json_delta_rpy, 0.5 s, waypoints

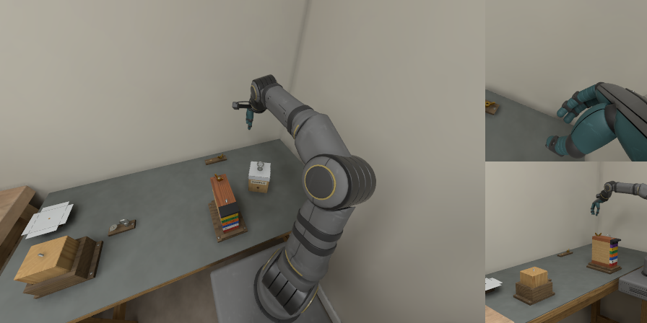R 558 -92 282, 8 9 -99, 94 -34 5, 28, tips 13 19 104, 20 59 106, 6 60 105. Base. Camera 17 131 631, 68 -24 -69, -34 -94 0

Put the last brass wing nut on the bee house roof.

{"arm": {"position": {"x": 119.3, "y": 65.8, "z": -140.6}, "rotation": {"roll": -3.0, "pitch": 0.6, "yaw": 32.8}, "thumb": {"thumb_x": -0.3, "thumb_y": -0.4, "thumb_z": -0.1}, "index": {"index_x": 0.0, "index_y": -0.1, "index_z": 0.0}, "middle": {"middle_x": 0.0, "middle_y": -0.1, "middle_z": 0.0}}, "base": {"forward": 0.0, "left": -0.1, "turn_left": 0.0}}
